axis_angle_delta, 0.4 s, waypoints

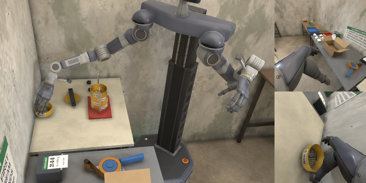R 578 -534 55, 24 -25 -94, 81 59 5, 96, tips 15 -22 117, 21 116 118, 4 117 119, -13 117 115, -28 114 95. L 278 391 380, 50 -50 -71, -78 -62 -11, 96, tips 15 12 123, 21 -106 124, 4 -106 125, -13 -107 122, -28 -104 102. Base. Camera 1347 600 1132, -68 -43 -59, -58 81 7

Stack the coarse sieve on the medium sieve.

right position: 0.2 -0.9 -1.3; rotation: -0.73 -0.31 0.61 2.2; gripper: 9.6; thumb: 0.0 0.0 0.0; index: 0.0 0.0 0.0; middle: 0.0 0.0 0.0; ring: 0.0 0.0 0.0; little: 0.0 0.0 0.0
left position: 0.0 0.0 0.0; rotation: -0.27 -0.96 -0.03 0.1; thumb: 0.0 0.0 0.0
base: 0.0 0.0 0.0
